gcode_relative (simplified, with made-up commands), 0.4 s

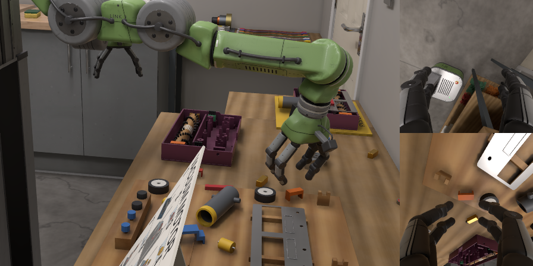R 634 -215 64, -13 23 -96, -86 -50 0, 46, tips 18 -31 147, 18 31 147, -18 31 147, -18 -31 147. L 90 528 57, 0 0 -100, 92 39 0, 126, tips 18 74 147, 18 -74 147, -18 -74 147, -18 74 147. Base. Camera 518 -1261 524, -7 93 -35, 99 9 4

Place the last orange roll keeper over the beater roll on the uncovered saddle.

T1 G91 G1 X0.4 Y0.0 Z-25.8 A0.0 B0.0 C0.0 S46.7
